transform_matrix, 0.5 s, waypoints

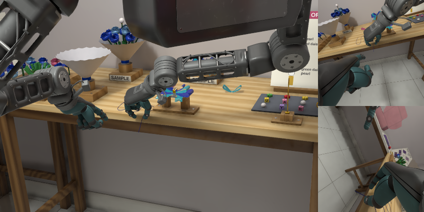R 503 -49 810, 41 -27 -87, 61 79 4, 11, tips 15 29 125, 15 65 126, 7 44 75, -10 40 66. L 354 153 840, -23 -19 -95, -81 57 9, 0, tips 30 -82 89, 27 -143 97, 5 -40 64, -10 -38 59. Base. Camera -772 504 1348, 84 -41 -34, -46 -89 -6
right matrix: -0.676 0.614 0.407 0.503 0.551 0.788 -0.274 -0.049 -0.489 0.039 -0.871 0.810; gripper: 0.011; thumb: 0.015 0.029 0.125; index: 0.015 0.065 0.126; middle: 0.007 0.044 0.075; ring: -0.010 0.040 0.066
left matrix: -0.532 -0.814 -0.235 0.354 -0.797 0.574 -0.186 0.153 0.286 0.088 -0.954 0.840; gripper: 0.000; thumb: 0.030 -0.082 0.089; index: 0.027 -0.143 0.097; middle: 0.005 -0.040 0.064; ring: -0.010 -0.038 0.059
base: 0.000 0.000 0.000

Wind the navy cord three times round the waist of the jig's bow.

right matrix: -0.646 0.612 0.456 0.510 0.516 0.790 -0.331 -0.057 -0.563 0.022 -0.826 0.792; middle: 0.006 0.044 0.075
left matrix: -0.532 -0.814 -0.234 0.354 -0.797 0.574 -0.187 0.153 0.287 0.087 -0.954 0.840; gripper: 0.001; ring: -0.010 -0.037 0.059
